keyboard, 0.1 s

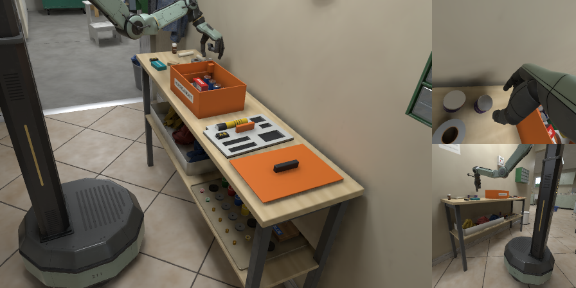R 15 563 1675, 0 100 0, 97 0 -24, 39, tips 20 16 149, 20 96 150, 8 52 89, -13 48 80. Base. Camera 1471, 3 55 83, 100 -6 0

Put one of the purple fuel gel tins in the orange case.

> f10 w6
